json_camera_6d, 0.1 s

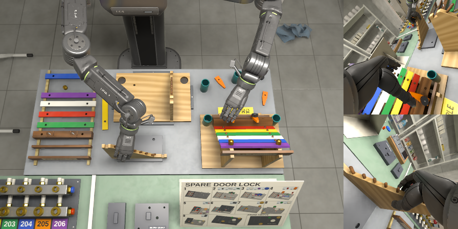R -178 136 1111, -35 32 88, 0 94 -34, 34, tips 12 16 105, 17 62 106, 3 62 105, -10 63 102, -23 65 92. L 218 -26 1110, -1 43 90, 56 -75 36, 81, tips 13 10 103, 18 -89 104, 3 -90 105, -11 -90 102, -24 -88 86. Base. Camera 1246, 0 -34 -94
{"right": {"position": [-0.178, 0.136, 1.111], "rotation": [0.938, 0.115, 0.327, 0.001, 0.942, -0.336], "gripper": 0.034, "thumb": [0.012, 0.016, 0.105], "index": [0.017, 0.062, 0.106], "middle": [0.003, 0.062, 0.105], "ring": [-0.010, 0.063, 0.102], "little": [-0.023, 0.065, 0.092]}, "left": {"position": [0.218, -0.026, 1.110], "rotation": [-0.830, -0.505, 0.235, 0.557, -0.748, 0.360], "gripper": 0.081, "thumb": [0.013, 0.010, 0.103], "index": [0.018, -0.089, 0.104], "middle": [0.003, -0.090, 0.105], "ring": [-0.011, -0.090, 0.102], "little": [-0.024, -0.088, 0.086]}, "base": [0.000, 0.000, 0.000]}

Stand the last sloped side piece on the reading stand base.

{"right": {"position": [-0.178, 0.136, 1.111], "rotation": [0.938, 0.115, 0.327, 0.001, 0.942, -0.336], "gripper": 0.028, "thumb": [0.013, 0.023, 0.105], "index": [0.017, 0.057, 0.106], "middle": [0.003, 0.057, 0.105], "ring": [-0.010, 0.063, 0.102], "little": [-0.023, 0.065, 0.092]}, "left": {"position": [0.218, -0.026, 1.110], "rotation": [-0.830, -0.505, 0.235, 0.557, -0.748, 0.360], "gripper": 0.081, "thumb": [0.013, 0.010, 0.103], "index": [0.018, -0.089, 0.104], "middle": [0.003, -0.090, 0.105], "ring": [-0.011, -0.090, 0.102], "little": [-0.024, -0.088, 0.086]}, "base": [0.000, 0.000, 0.000]}
